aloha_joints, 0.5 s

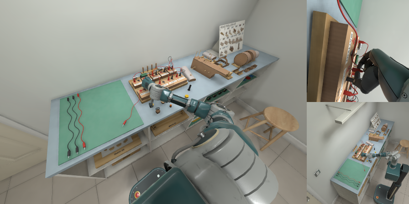R joints 15 53 -27 106 -6 -50 0, 601 -370 880, 48 -72 -51, 85 52 7, 1, tips 17 35 106, 19 57 107, 7 44 65, -10 42 58, -22 42 53. Torso joints 682. Base. Head -36 52. Camera 114 -48 1397, 50 -36 -79, -58 -81 0
[0.264, 0.923, -0.472, 1.851, -0.103, -0.873, -0.004, 0.01, 0.017, 0.035, 0.106, 0.019, 0.057, 0.107, 0.007, 0.044, 0.065, -0.010, 0.042, 0.058, -0.022, 0.042, 0.053, 0.682, 0.000, 0.000, 0.000, -0.621, 0.901]

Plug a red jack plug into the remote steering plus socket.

[0.254, 0.919, -0.472, 1.838, -0.115, -0.859, 0.004, 0.00, 0.020, 0.054, 0.095, 0.022, 0.039, 0.096, 0.007, 0.045, 0.064, -0.010, 0.042, 0.057, -0.021, 0.042, 0.052, 0.682, 0.000, 0.000, 0.000, -0.622, 0.902]
